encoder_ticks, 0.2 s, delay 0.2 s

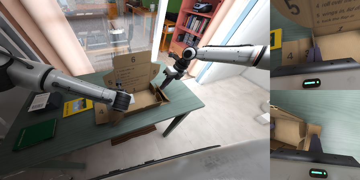R joints 100 56 -116 88 110 -60 15, 519 -285 847, 10 29 -95, 17 -95 -27, 0. L joints 99 4 -122 107 56 -72 121, 474 11 819, 55 7 -83, 12 -99 0, 2. Torso joints 331. Base. Head -12 49. Camera 145 -16 1298, 65 -14 -75, -21 -98 0
3187,2685,727,3055,3302,1370,2224,0,3172,2099,665,3266,2686,1224,3429,2,331,0,0,2048,1912,2601

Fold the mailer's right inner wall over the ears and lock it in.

3192,2657,669,3056,3216,1398,2284,0,3163,2094,656,3256,2683,1228,3427,0,330,0,0,2048,1910,2601
